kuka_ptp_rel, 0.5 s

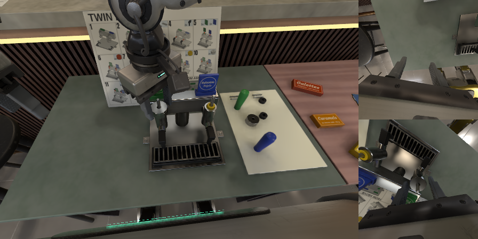R joints 123 9 -112 108 -61 67 44, 338 18 162, 0 0 -100, -68 74 0, 51. L joints 95 72 -73 128 -75 106 -142, 321 274 210, 0 0 -100, -35 -94 0, 59. Torso joints 332. Base. Head -6 55. Camera 112 -8 428, 57 -6 -82, -10 -99 0

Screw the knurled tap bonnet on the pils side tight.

R: PTP_REL {A1 -7.16, A2 2.27, A3 6.92, A4 0.01, A5 -6.51, A6 6.94, A7 -55.60}
L: PTP_REL {A1 -0.07, A2 0.01, A3 -0.04, A4 0.02, A5 -0.08, A6 -0.07, A7 -0.02}
